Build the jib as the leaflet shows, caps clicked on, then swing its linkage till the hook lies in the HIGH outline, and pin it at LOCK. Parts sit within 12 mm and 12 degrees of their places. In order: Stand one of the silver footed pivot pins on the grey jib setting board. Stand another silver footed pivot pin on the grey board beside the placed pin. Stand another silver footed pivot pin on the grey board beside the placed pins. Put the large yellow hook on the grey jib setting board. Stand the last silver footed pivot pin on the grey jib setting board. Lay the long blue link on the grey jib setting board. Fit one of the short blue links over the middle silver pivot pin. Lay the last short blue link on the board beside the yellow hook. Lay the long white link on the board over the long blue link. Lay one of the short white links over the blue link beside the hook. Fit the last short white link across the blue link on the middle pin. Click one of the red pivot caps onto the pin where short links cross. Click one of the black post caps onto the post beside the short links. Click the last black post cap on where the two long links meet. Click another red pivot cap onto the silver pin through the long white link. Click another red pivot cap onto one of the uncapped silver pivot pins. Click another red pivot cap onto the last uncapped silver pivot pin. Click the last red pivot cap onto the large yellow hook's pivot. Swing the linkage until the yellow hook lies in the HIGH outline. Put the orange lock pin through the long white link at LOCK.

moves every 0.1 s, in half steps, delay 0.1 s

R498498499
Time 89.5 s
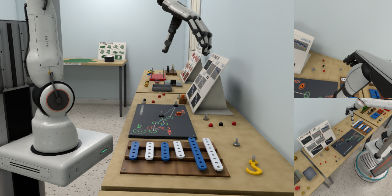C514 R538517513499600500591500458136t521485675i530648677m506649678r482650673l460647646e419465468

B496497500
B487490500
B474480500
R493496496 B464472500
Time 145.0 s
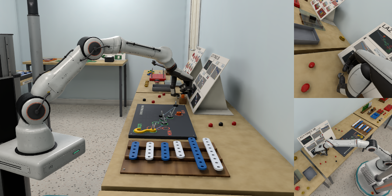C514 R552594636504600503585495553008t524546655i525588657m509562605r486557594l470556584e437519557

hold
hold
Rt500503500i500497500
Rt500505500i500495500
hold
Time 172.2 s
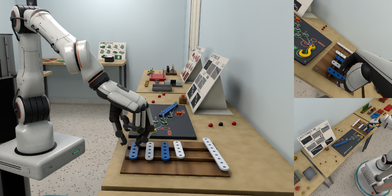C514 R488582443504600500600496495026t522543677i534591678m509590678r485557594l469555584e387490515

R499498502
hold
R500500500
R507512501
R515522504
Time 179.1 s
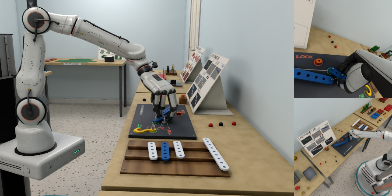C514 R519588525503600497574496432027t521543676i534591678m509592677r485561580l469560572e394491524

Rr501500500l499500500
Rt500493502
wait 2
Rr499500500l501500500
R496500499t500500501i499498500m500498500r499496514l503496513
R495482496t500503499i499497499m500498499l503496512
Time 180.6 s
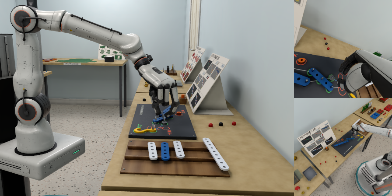C514 R517578505503600498584497447026t521543676i533590678m509590678r486557593l470556585e384490521

R493496397500476497500
R492498401500478497500
R491498403498478499500
R491500406498478499500
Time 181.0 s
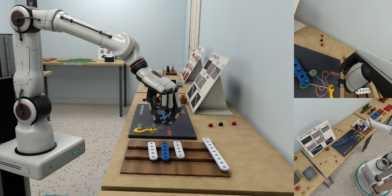C514 R516578483503600499593496463026t521543676i533590678m509590678r486557593l470556585e385490520

R492500404498478499500
R492498401498478499500
R492498401498478499500
R492500404498476499500
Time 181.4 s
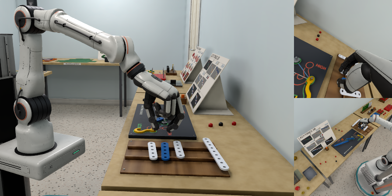C514 R514578463504600500598496479026t521543676i533590678m509590678r486557593l470556585e391491516

R492502414498476499500
R494510440498484499500
R496524465
R499524486499500502500
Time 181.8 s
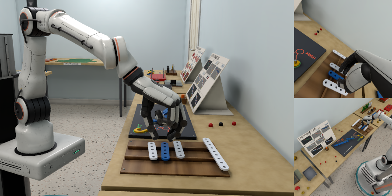C514 R513579445505600500600495495026t521543676i533590678m509590678r486557593l470556585e399493507

hold
hold
hold
hold
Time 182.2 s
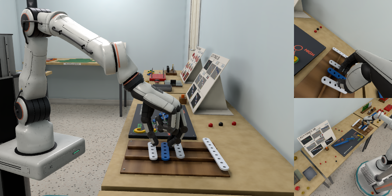C514 R513582443504600500600496495026t521543676i533590678m509590678r486557593l470556585e401493505

R504510501
R512522502
R510528501
R506522500
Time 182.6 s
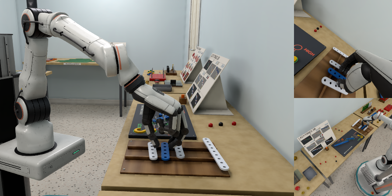C514 R514585443504600500600496495026t521543676i533590678m509590678r486557593l470556585e402494504

R500526500
R499532502t499500501i500496500m500497500
Rt500503500i500494499m500495500
R497502500t500504500i500493499
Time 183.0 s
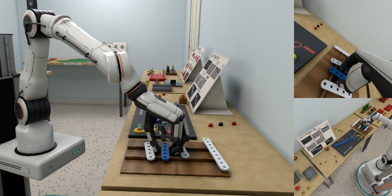C514 R515589443504600500600496495025t522543676i533589679m509590678r486557593l470556585e404495503

Rt499500500i500499500m500495500
Rt500503499i500499499m500499499
Rt500508498i499496499m500498498r500501497l501500497
Rt501513497i499494498m500496498r500500496
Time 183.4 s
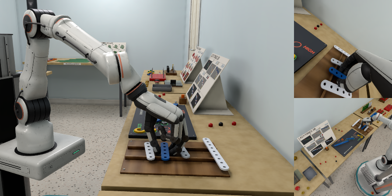C514 R515589443504600500600496495021t522543677i534586678m509586678r486557593l470556585e404495503

Rr500500496l501501496
Rt501513497i499494498m500495498r500500496l501501496
Rr500500496
Rr500501496l501501497
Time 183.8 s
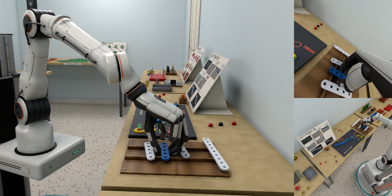C514 R515589443504600500600496495020t522545676i534585678m509586678r486557589l470556580e404495503

Rr500501496l500501497
hold
R499500502r500501496l500501497
R499480502
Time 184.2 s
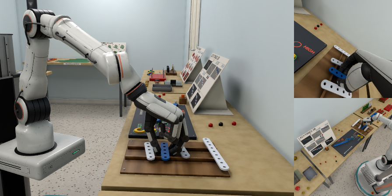C514 R515589443504600500600496495020t522545676i534585678m509586677r486558584l470558576e404495503

R499458504r500501497l500501497
R498446521498506499500
R497454547500512500500r499502498l500501498
R498472580500518500500
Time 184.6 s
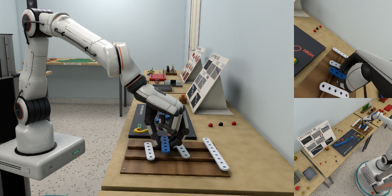C514 R515583445504600499600496493019t522545676i534585678m509586677r486558581l469559573e401493506

R498490598500522500500
R497496605500524500500
R497496602500522500500
R495498598500522500500
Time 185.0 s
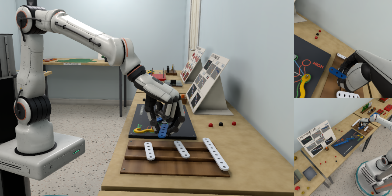C514 R515579464504600499597496477019t522545676i534585678m509586677r486560580l469560572e391491516

R496500594500522500500
R499498591503520500500
R499498597503520500500
R497498590502520501500
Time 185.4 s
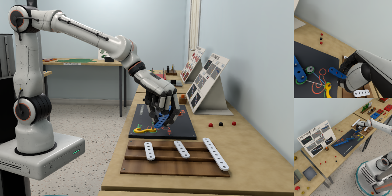C514 R515579485504600498592495462019t522545676i534585678m509586677r486560580l469560572e383490521

R497498571500518500500
R498500546502512501500
R499500520
R499500504502500501500
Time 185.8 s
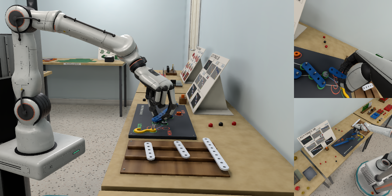C514 R515579501504600497587495450019t522545676i534585678m509586677r486560580l469560572e381490521

hold
hold
R496510502503502500500
R493522505501504498500
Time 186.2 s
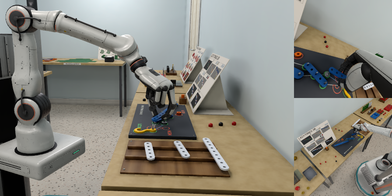C514 R515579501504600497587496450019t522545676i534585678m509586677r486560580l469560572e381490521

R492522504500504500500
R495514503
R497510500
R498512499
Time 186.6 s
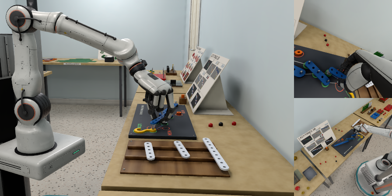C514 R514583502504600498585496448019t522545676i534585678m509586677r486560580l469560572e381490521

R498512499
R498514499
R498516499500498500500
R498516499t501510498i499495499m499496499r500501499
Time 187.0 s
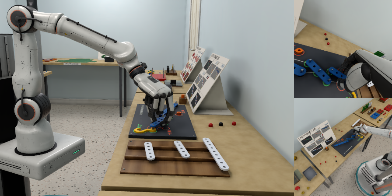C514 R513586502504600498585496448019t522545676i534585678m509586677r486560580l469560572e382490521

R498510499t500503500i500498500m500499500r500501500
Rt500499500i500501500m500501500r500499500
Rt500498500r500499500
Rt500498499i500502499m500502499
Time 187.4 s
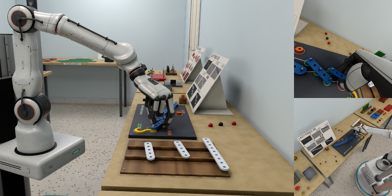C514 R514588502503600498586496449021t521545677i534586679m509587678r486560580l469560572e383490521

Rt500497500i500502500m500502500
Rt500496501i500503500m500503500
Rt500495501
Ri500501500m500501500
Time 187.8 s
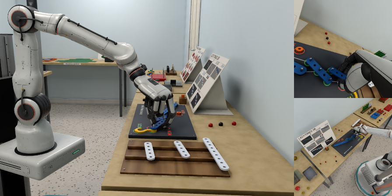C514 R514588502503600498586496449024t521544676i534589678m509590678r486559580l469560572e383490521

Rt500494501
Rt501494501
Rt501493501
Rl499500500
R498502499i500499500m500499500
R501484493t500494502
R506466484498498499500
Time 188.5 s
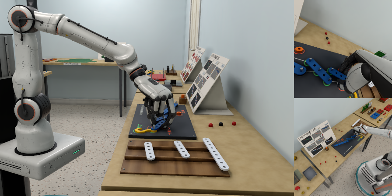C514 R514588502503600498586496449028t522541676i534590678m509591678r486559579l468559572e383490521

R520464464498492499500t499501500i500502500r500499503l501500502
R532480443500484500500t500505499m500501500r500498508l502497507
R542494426500482500500r500499507l501498505
R550496414501480498500r500499504l501498507
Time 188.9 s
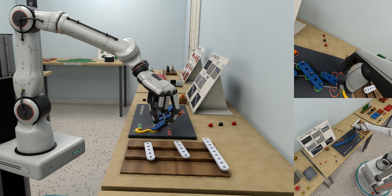C514 R518582495503600498589496455031t522538677i534590678m509590678r486558583l468559575e386490521

R552498408500480497500t499502500r500500503l500501504
R550498406500480497500l501500502
R552498408500480497500r500500503l501500502
R552498408500480497500r500500503
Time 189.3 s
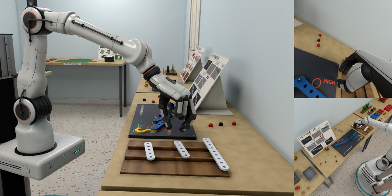C514 R529582476503600499595497469028t521542677i534591678m509591678r486557588l469557581e399492515

R549498411500480497500r500500503l500500502
R549496411498480496500r500500503l500499502
R548498415498482496500r500500503
R546498421500484497500
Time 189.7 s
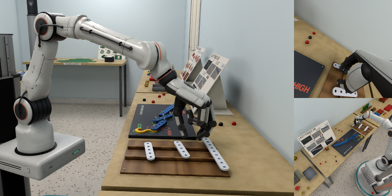C514 R539582459503600500598497482028t521542677i534591678m509591678r486557591l469557583e415498504

R537498435500486497500l501499501
R525498455500490497500
R511498478
R502498494
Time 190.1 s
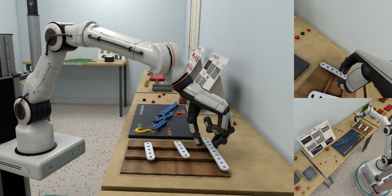C514 R548582442503600500600497495028t521542677i534591678m509591678r486557594l470555585e426506494

hold
hold
R512508502500492500500
R523516501500486500500
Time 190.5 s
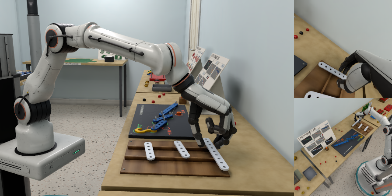C514 R549582441504600500600496495028t521542677i534591678m509591678r486557594l470555585e426507494

R521524500500490500500
R511522499
R504522501501498498500
R500520500
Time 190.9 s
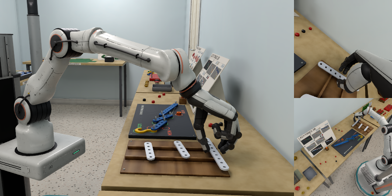C514 R553587441504600500600496502028t521542677i534591678m509591678r486557594l470555585e431511491

R498512499498500499500
hold
hold
Rt500503500i500497500m500498500
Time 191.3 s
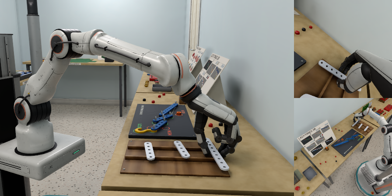C514 R553589441504600500600496503028t521542677i534591678m509591678r486557594l470555585e431511491

Rt500505500i500495500m500495500
Ri500495500
R499504502t500506500i500495500m500495500
Rt500502499i500499500m499500500
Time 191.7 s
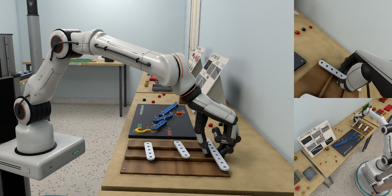C514 R553589441504600500600496503022t522544677i534587678m509587678r486557594l470555585e431511491

Rt500507498i499498499m500498499r500500498l500500499
Rt501512496i499496498m500496498r500500496l501500496
Rt501515496i499494498m500495498r500500496
Rr500500496l501501496
Rt501513497m499495498r500500496l501501496
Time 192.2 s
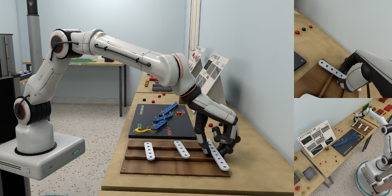C514 R553589441504600500600496503020t521545676i534586678m509586678r486557591l470555582e431511491

Rr500500496
Rr500501496l500501497
Rr499501496l500501497
R499500502
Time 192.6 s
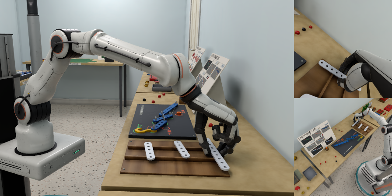C514 R553589441504600500600496503020t521546677i534586678m509586678r487557587l471556578e431511491

R499480502r499501496l500501497
R498458506
R494444526
R489452553500504500500t501512497m500494498r500502498l500501498
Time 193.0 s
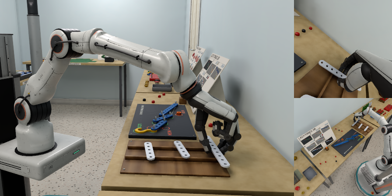C514 R553586442504600500600496503019t521546677i534586678m509587678r486558582l469558574e431511491

R485474582500506500500
R483490601500506500500
R480498607500506500500r500502499
R480498607500506500500
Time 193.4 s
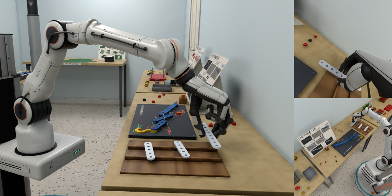C514 R551579458505600500600495499019t521546677i534586678m509586678r486560580l469559572e423503500

R480498607502506501500
R480498607502506501500
R480498607502506501500
R480498607499506502500
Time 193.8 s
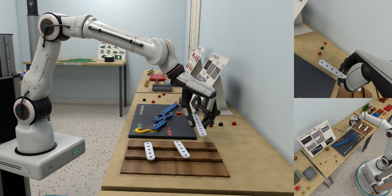C514 R548579478505600500600495494019t521546677i534586678m509586678r486561579l469559572e414497511

R482498608499506502500
R481498609502508501500
R479498605502508501500
R479498608502506501500
